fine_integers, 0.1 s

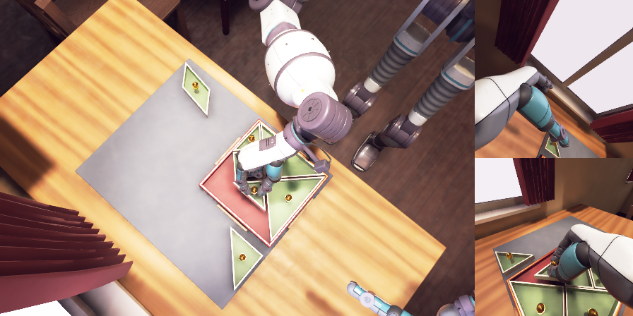R 664 -161 94, 41 26 -87, 54 -84 0, 2, tips 21 42 153, 24 74 155, 9 55 79. L 785 125 313, 37 -83 -42, -82 -50 26, 119, tips 21 14 152, 30 -130 154, 6 -130 154. Camera 809 -103 977, -19 -15 -97, -64 77 1
66353,-16128,9445,-27918,-8235,-7258,232,2141,4175,15340,2386,7404,15479,907,5491,7886,78517,12507,31338,19819,-9044,10464,11900,2137,1351,15194,2994,-12960,15360,578,-13011,15448

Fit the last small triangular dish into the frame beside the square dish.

66338,-16033,8161,-28027,-8148,-7192,0,2280,4884,15173,2510,6747,15275,906,5499,7886,78507,12505,31367,19811,-9047,10469,11900,2133,1348,15194,2995,-12955,15362,579,-13005,15449
